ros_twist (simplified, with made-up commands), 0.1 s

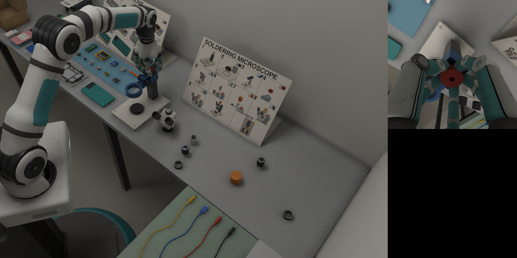R 505 453 947, 0 0 -100, 33 -94 0, 29, tips 0 -23 146, 20 -8 146, 14 17 145, -11 21 146, -22 -6 147. Base. Camera 386 -641 1930, 17 59 -79, 97 -26 2

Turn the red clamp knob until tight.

twist: {linear: {x: 0.000, y: 0.000, z: 0.000}, angular: {x: 0.02, y: -0.01, z: -0.88}}
gripper: {position: 0.015}
thumb: {thumb_x: 0.000, thumb_y: 0.000, thumb_z: 0.000}
index: {index_x: 0.000, index_y: 0.000, index_z: 0.000}
middle: {middle_x: 0.000, middle_y: 0.000, middle_z: 0.000}
ring: {ring_x: 0.000, ring_y: 0.000, ring_z: 0.000}
little: {little_x: 0.000, little_y: 0.000, little_z: 0.000}
cmd_vel: {linear: {x: 0.000, y: 0.000}, angular: {z: 0.00}}
